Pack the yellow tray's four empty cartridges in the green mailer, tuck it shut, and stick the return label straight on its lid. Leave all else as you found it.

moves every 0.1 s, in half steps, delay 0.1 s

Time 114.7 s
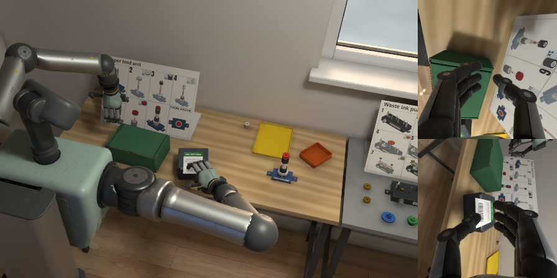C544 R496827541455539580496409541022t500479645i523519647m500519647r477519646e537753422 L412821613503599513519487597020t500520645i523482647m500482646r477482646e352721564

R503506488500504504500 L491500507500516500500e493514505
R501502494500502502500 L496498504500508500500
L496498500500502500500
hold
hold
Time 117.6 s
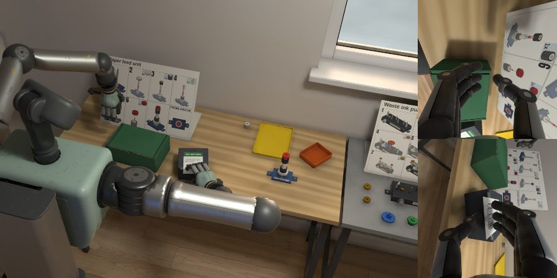C544 R494838550456537582500409541014t500483645i523515647m500515647r477516646e542757440 L410821615504599513532486594020t500520645i523482647m500482646r477482646e350722565

Rt500505500i500495500m500495500r500496500
Rt500505500i500494500m500495500r500496500
Rt500505500i500494500m500494500r500495500
Rt500505500i500494500m500494500r500495500
Rt500505500r500501500
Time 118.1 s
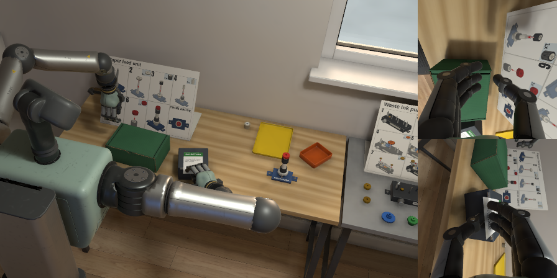C544 R494838550456537582499409541002t500489645i523507647m500508647r477512647e542757440 L411821615504599513532486594020t500520645i523482647m500482646r477482646e350722565

Rt500501499i500499499m500498499r500498499
Rt500504498i500499499m500497498r500497498
Rt500507496i500498498m500495497r500494498
Rt500508496i500497498r500494498
R498496496m500494498
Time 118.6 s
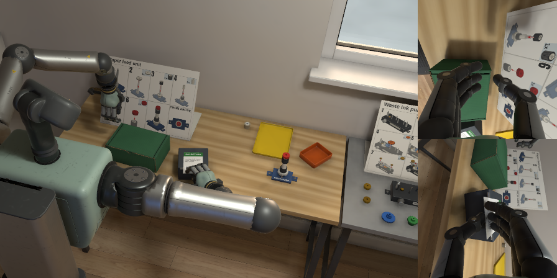C544 R494838550456537582499409541000t500490645i523504646m500508647r477512647e542757440 L410821615504599513532486594020t500520645i523482647m500482646r477482646e350722565

R500488482
R500474464
R499456450
R498438456t500504498i500498500r500499500
R491424471500502500500t500502500i500500501e481476432
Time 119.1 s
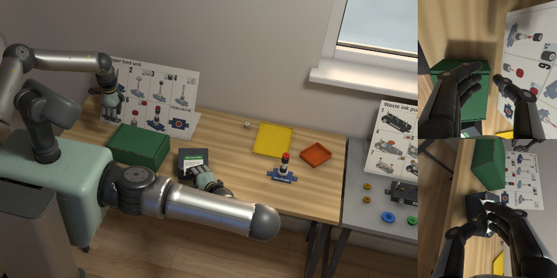C544 R494831543457537582500409541000t500493643i523502645m500507647r477507645e538753425 L411821615504599513532486594020t500520645i523482647m500482646r477482646e350722565

R479416488t500499501i500502502m500497499r500502501
R456426516500506500500i500502501
R433438542500510500500m500497498r500501500
R420452556500512500500
R415462562500514500500
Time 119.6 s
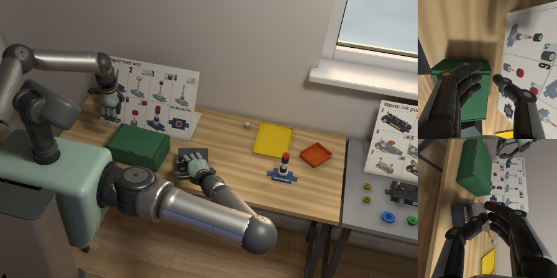C544 R484812547462537584502409541000t500492644i523504646m500507647r477508646e539752425 L410821615504599513532486594020t500520645i523482647m500482646r477482646e350722565

R411472563500514500500t500501500
R409478563500514498500t500502499i500499500m500496499r500499500
R407488563500514498500t500503498i500499499
R407496561500514500500t500504498i500498499m500495498e487534668
R410506559502516500500t500505498r500498499e469538666
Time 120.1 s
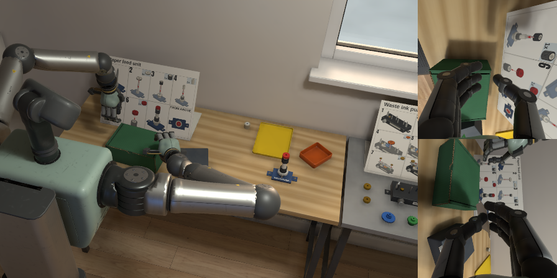C544 R460807565473538589507409541000t500492644i523503646m500507647r477508646e542759464 L411821615504599513532486594020t500520645i523482647m500482646r477482646e350722565

R408514559502516500500i500498499m500494497e449546662
R408524555500514500500e433556646
R415528550500514498500t500505498e423556625
R436524536500510498500r500499500e435544590
R456518522500506500500e452528557
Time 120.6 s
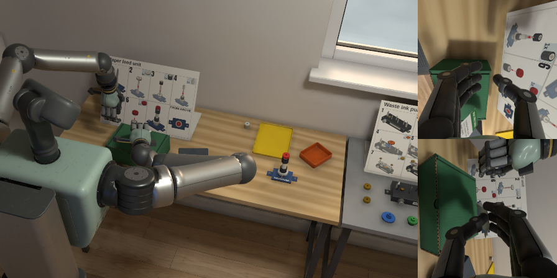C544 R436812581485538591512409540000t500493644i523502645m500507647r477507645e525772500 L410821615504599513532486594020t500520645i523482647m500482646r477482646e350722565

R479508510502504500500t500503499
Rt500501500i500501501m500495498r500501501
Rt500500501i500502501r500502501
Rm500496499
Rt500501499
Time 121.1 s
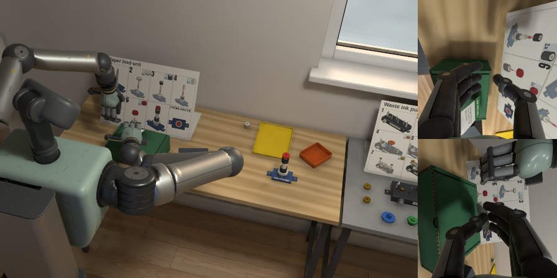C544 R433814583487537592513409539000t500492645i523502645m500507647r477507646e521774504 L410821615504599513532486594020t500520645i523482647m500482646r477482646e350722565

Rt500501499
R498500496
R500502496
hold
R498500496
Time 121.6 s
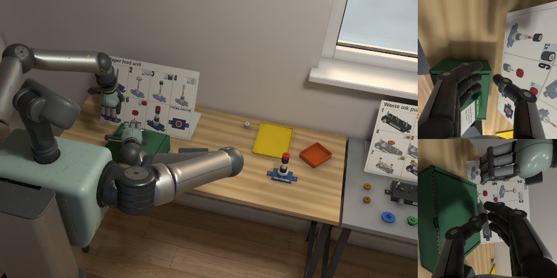C544 R433814583487537592513409539000t500491644i523503646m500506647r477508646e521774504 L410821615504599513532486594020t500520645i523482647m500482646r477482646e350722565

hold
hold
R493500489
R492504483
R492510483
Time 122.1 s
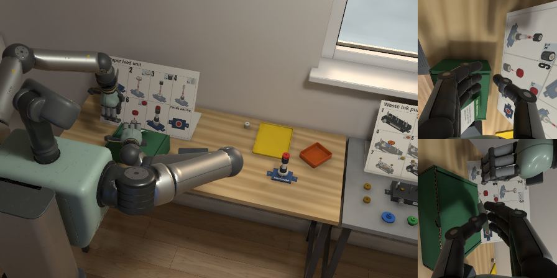C544 R432815582487537592513409539000t500491644i523503646m500506647r477508646e520775505 L410821615504599513532486594020t500520645i523482647m500482646r477482646e350722565

R495518487 L502498496
R497528494e487510511 L521500492
R498534496500502500500 L544502484
R500534498 L565502478
R498532496 L575502475
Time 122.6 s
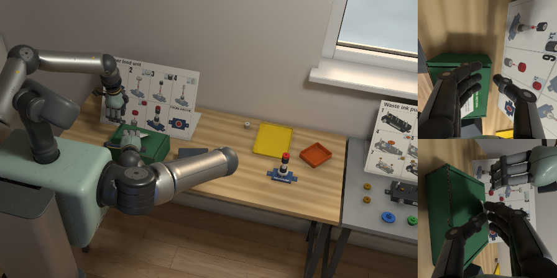C544 R432823581487537592514409539000t500491644i523503646m500506647r477508646e517778507 L419822612505599513532486594020t500520645i523482647m500482646r477482646e357723565

R498526496 L581504472
R498518496 L575506473
L563514478
L546526483
R496500498 L523530490
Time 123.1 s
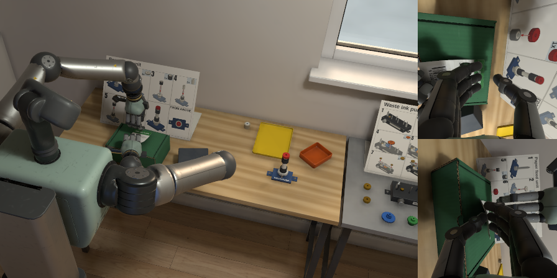C544 R432827580487537592514409539000t500491644i523503646m500506647r477508646e516781507 L438826606504599513532487594020t500520645i523482647m500482646r477482646e373729561

L506526497
L498522498
L498518498
L498516498
Rt500503499i500499500 L498522498
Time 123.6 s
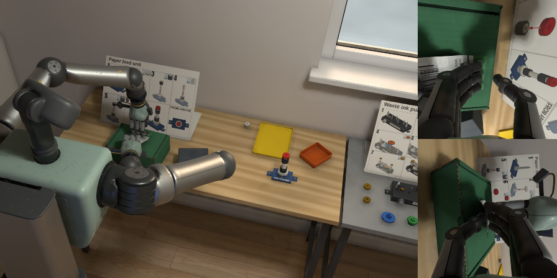C544 R432827580488537592514409539000t500491645i523503646m500506647r477508646e515781507 L439831606504599513532486594019t500520645i523483646m500483646r477483646e375732562

Rt500504499r500499500 L498522500m500499501
Rt500506498 Lr500498502
Rt500507497i500498499m500496498r500498499 Li500497502m500497502r500497502
Rm500495498
Rt500505497m500496498 Lr500496502
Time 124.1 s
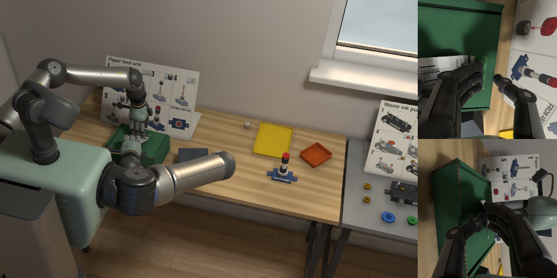C544 R432827580488537592514409539000t500492645i523502645m500506647r477506645e515781507 L439831606504599512532487594018t500520645i523484645m500484645r477484645e375733562

Rt500501499i500501500m500498499r500500501 Li500496503m500496503r500496503
Rt500499500m500501500r500501501 Lr500495503
Ri500502501r500502501 Li500496503m500496503
Rt500498500i500502501m500501500r500502500 Li500495503m500495503r500495503
Ri500503501m500502500r500503500
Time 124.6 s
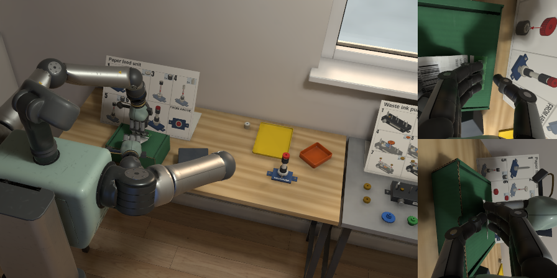C544 R432827580488537592514409539000t500490645i523503646m500507647r477508646e516781507 L439831606504599512532487594019t500520645i523483646m500483646r477483646e375733562

Rt500496500i500504500m500504500r500504500 Lr500494502
Rt500493500i500510500m500508500r500507500 Li500495502m500495502r500494502
Rt500492500
Rt500493500i500508501 Li500495502m500495502
Rt500495500m500502500 Li500495502m500495502
